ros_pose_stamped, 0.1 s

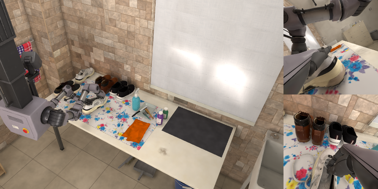R 691 -151 831, -4 33 -94, 85 -49 -21, 0, tips 13 42 125, 21 49 125, 5 43 69, -11 40 61, -27 38 56. L 550 -61 788, -13 -48 -87, -2 88 -48, 33, tips 57 -103 74, 31 -149 90, 5 -153 102, -20 -145 97, -45 -123 84. Base. Camera -801 -1124 2333, 73 25 -64, 35 -94 2
right_pose: {position: {x: 0.6907, y: -0.1511, z: 0.8312}, orientation: {x: -0.860, y: -0.481, z: -0.061, w: 0.157}}
right_gripper: {position: 0.0000}
right_thumb: {thumb_x: 0.0126, thumb_y: 0.0423, thumb_z: 0.1249}
right_index: {index_x: 0.0205, index_y: 0.0488, index_z: 0.1251}
right_middle: {middle_x: 0.0050, middle_y: 0.0435, middle_z: 0.0693}
right_ring: {ring_x: -0.0114, ring_y: 0.0401, ring_z: 0.0611}
right_little: {little_x: -0.0272, little_y: 0.0378, little_z: 0.0558}
left_pose: {position: {x: 0.5502, y: -0.0606, z: 0.7877}, orientation: {x: -0.008, y: -0.967, z: 0.247, w: 0.064}}
left_gripper: {position: 0.0327}
left_thumb: {thumb_x: 0.0570, thumb_y: -0.1034, thumb_z: 0.0743}
left_index: {index_x: 0.0310, index_y: -0.1488, index_z: 0.0896}
left_middle: {middle_x: 0.0050, middle_y: -0.1534, middle_z: 0.1022}
left_ring: {ring_x: -0.0201, ring_y: -0.1446, ring_z: 0.0971}
left_little: {little_x: -0.0446, little_y: -0.1233, little_z: 0.0841}
base: {forward: 0.0000, left: 0.0000, turn_left: 0.000}

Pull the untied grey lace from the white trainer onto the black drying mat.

right_pose: {position: {x: 0.6885, y: -0.1501, z: 0.8296}, orientation: {x: -0.859, y: -0.483, z: -0.060, w: 0.157}}
right_thumb: {thumb_x: 0.0167, thumb_y: 0.0625, thumb_z: 0.1173}
right_index: {index_x: 0.0187, index_y: 0.0314, index_z: 0.1167}
right_middle: {middle_x: 0.0050, middle_y: 0.0435, middle_z: 0.0664}
right_ring: {ring_x: -0.0114, ring_y: 0.0401, ring_z: 0.0595}
right_little: {little_x: -0.0272, little_y: 0.0378, little_z: 0.0538}
left_pose: {position: {x: 0.5448, y: -0.0564, z: 0.7729}, orientation: {x: 0.009, y: -0.971, z: 0.224, w: 0.086}}
left_gripper: {position: 0.0301}
left_thumb: {thumb_x: 0.0516, thumb_y: -0.1053, thumb_z: 0.0745}
left_index: {index_x: 0.0260, index_y: -0.1475, index_z: 0.0881}
left_middle: {middle_x: 0.0050, middle_y: -0.1532, middle_z: 0.1026}
left_ring: {ring_x: -0.0141, ring_y: -0.1356, ring_z: 0.1071}
left_little: {little_x: -0.0426, little_y: -0.1163, little_z: 0.0921}
base: {forward: 0.0000, left: -0.0002, turn_left: 0.000}
